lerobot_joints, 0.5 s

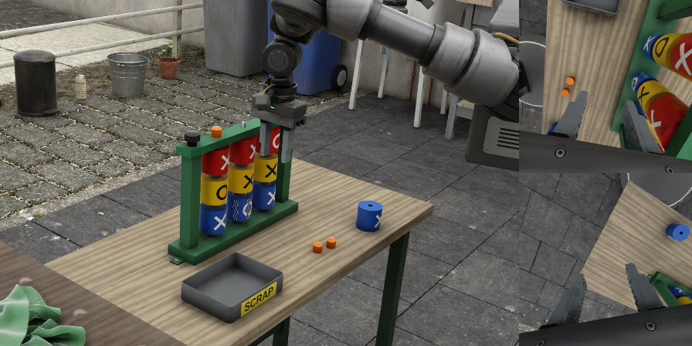R joints 146 44 -128 132 -68 31 145, 394 -311 368, 0 0 -100, -42 91 0, 50. L joints 112 19 -119 104 -64 16 66, 515 159 227, 0 0 -100, 96 -29 0, 44. Torso joints 727. Base. Camera 56 1536 783, 31 -87 -38, -93 -36 6
{"right_j1.pos": 145.5, "right_j2.pos": 44.1, "right_j3.pos": -128.1, "right_j4.pos": 131.5, "right_j5.pos": -68.3, "right_j6.pos": 31.0, "right_j7.pos": 145.3, "right_grip.pos": 45, "left_j1.pos": 112.4, "left_j2.pos": 19.2, "left_j3.pos": -118.8, "left_j4.pos": 104.2, "left_j5.pos": -64.5, "left_j6.pos": 15.6, "left_j7.pos": 66.4, "left_grip.pos": 40, "t1.pos": 727.4, "forward.pos": 0.0, "left.pos": 0.0, "turn_left.pos": 0.0}

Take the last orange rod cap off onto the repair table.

{"right_j1.pos": 145.3, "right_j2.pos": 44.1, "right_j3.pos": -128.1, "right_j4.pos": 131.6, "right_j5.pos": -68.2, "right_j6.pos": 30.7, "right_j7.pos": 145.4, "right_grip.pos": 45, "left_j1.pos": 118.1, "left_j2.pos": 14.5, "left_j3.pos": -124.5, "left_j4.pos": 79.0, "left_j5.pos": -68.8, "left_j6.pos": 31.8, "left_j7.pos": 45.4, "left_grip.pos": 40, "t1.pos": 729.2, "forward.pos": -0.1, "left.pos": 0.0, "turn_left.pos": 0.0}
